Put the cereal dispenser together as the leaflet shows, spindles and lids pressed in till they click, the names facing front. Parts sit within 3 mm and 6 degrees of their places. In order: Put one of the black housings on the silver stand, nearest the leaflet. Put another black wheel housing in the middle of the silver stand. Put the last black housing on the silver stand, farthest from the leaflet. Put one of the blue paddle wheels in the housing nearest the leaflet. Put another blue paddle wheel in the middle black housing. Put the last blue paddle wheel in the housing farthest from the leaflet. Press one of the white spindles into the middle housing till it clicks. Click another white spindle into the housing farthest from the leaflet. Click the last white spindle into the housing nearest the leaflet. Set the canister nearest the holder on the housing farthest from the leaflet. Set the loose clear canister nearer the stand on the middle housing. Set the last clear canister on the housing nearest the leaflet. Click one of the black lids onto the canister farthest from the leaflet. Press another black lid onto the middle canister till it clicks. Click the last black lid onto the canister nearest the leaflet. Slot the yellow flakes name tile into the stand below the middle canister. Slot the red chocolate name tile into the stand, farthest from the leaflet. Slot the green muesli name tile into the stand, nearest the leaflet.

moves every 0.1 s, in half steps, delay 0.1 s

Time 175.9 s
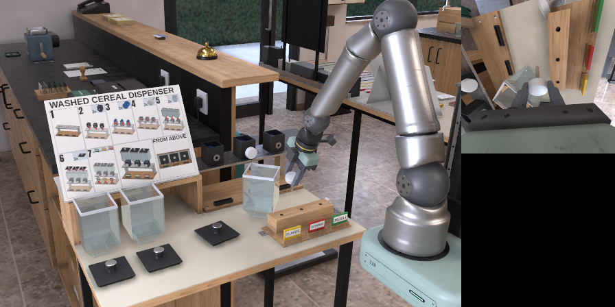C522 R549666602476593528545536418038e595538545

R513498525524476484500
R514500523526476485500
R512500523525476487500
R513498527523476486500
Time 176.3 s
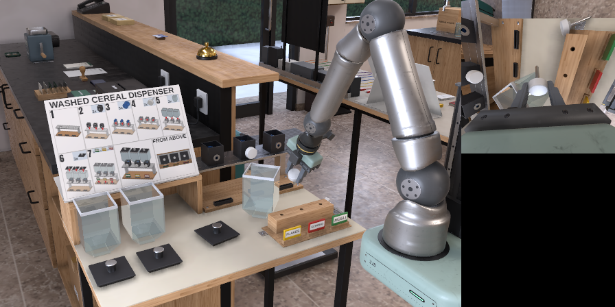C522 R551666607481589541563543436038e586538539

R510496529524478484500
R508496530526478485500
R505498536526476485500
R504498542524476484500
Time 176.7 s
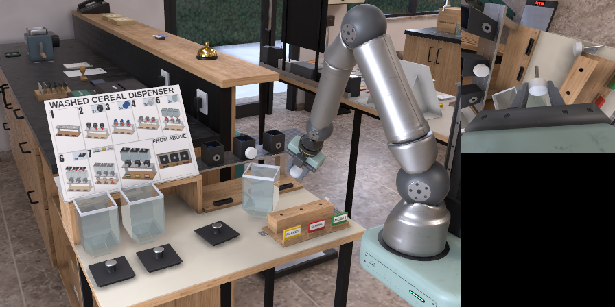C522 R554665613481583553578545457038e574541534

R501498543523476486500e453528501
R500498541525476487500e453530502
R502498541525478487500
R500496539526478485500
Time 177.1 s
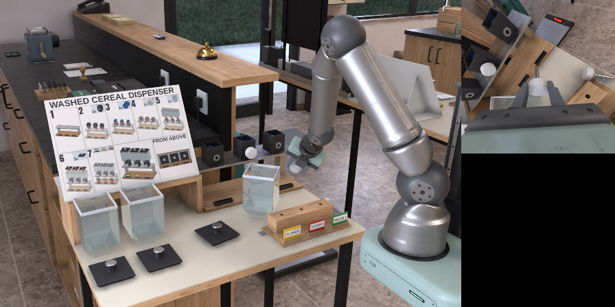C522 R554665622479574564589542481038e563547534

R500496541526476485500
R500498541523476486500
R502498541523476486500
R500496539525476487500
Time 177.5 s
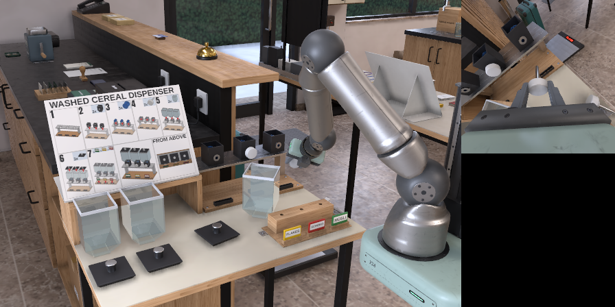C522 R554664631475564572594533504038e553555536

R498498538525476487500
R500498539523476486500
R498496538524476484500
R500496539523478486500
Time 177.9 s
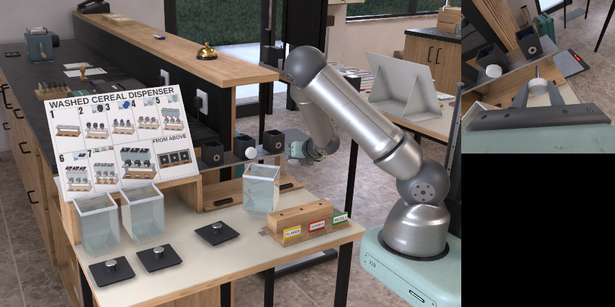C522 R554664640467554577594519527038e545565541

R499498535523478488500
R500498529520482490500e486538528
R499498522514486491500
R499500514509490494500
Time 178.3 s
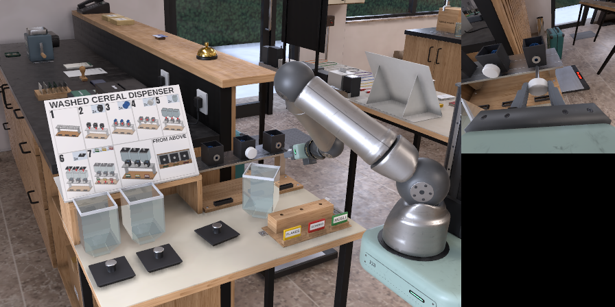C522 R554663647459544580590504544038e540575547

hold
hold
hold
hold
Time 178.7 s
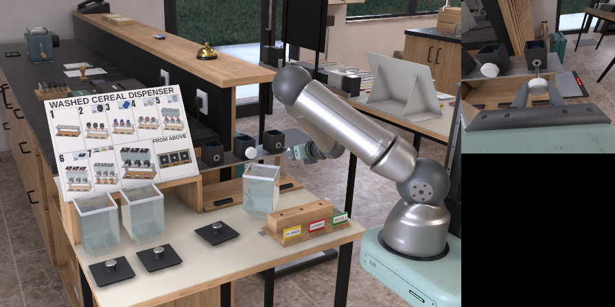C522 R554663649457542580588500548038e539577549

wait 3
R497500504500502500500
R494502507502502502500
R491502514502502502500
R489500522
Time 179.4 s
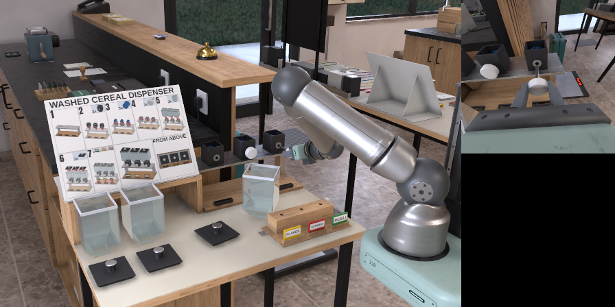C522 R553664650457541580588500547038e539578549

R487500526
R487500526
R487500526
R487500526
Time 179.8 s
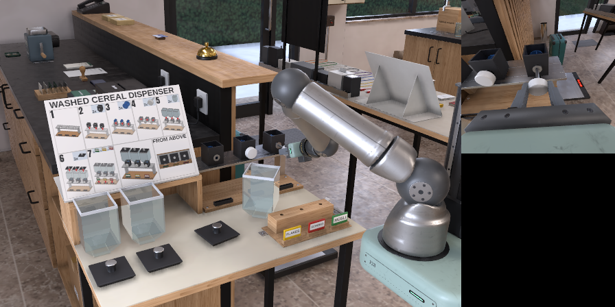C522 R550663656458541581589501546038e539580550

R487500526
R487502526
R487502526
R487502524
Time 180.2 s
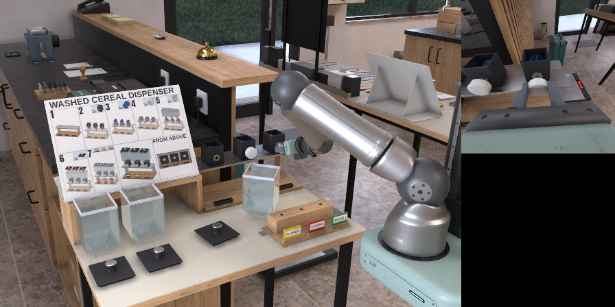C522 R547663662458541581589500546038e539581553

R488500520
R491500513
R493502513
hold
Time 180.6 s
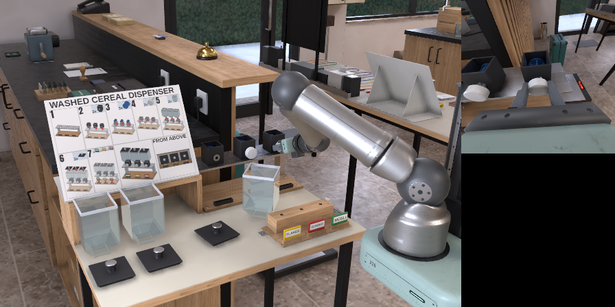C522 R546663664458542580589501546038e539582554

hold
R494504511
R497504504
R500504498
R501502496
hold
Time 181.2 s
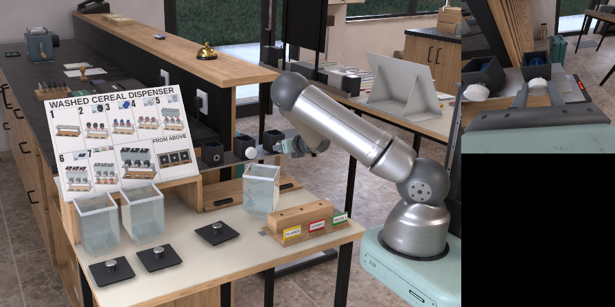C522 R546663664458541581589501546038e539583554

hold
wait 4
R500502500498500498516
hold
R500502500500500500500
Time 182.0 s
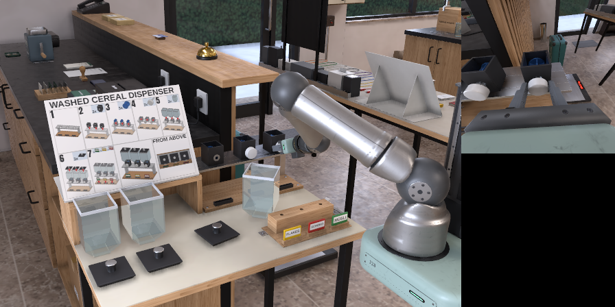C522 R546664664458541581589500546054e539582553

hold
hold
hold
R506496491
R512496480
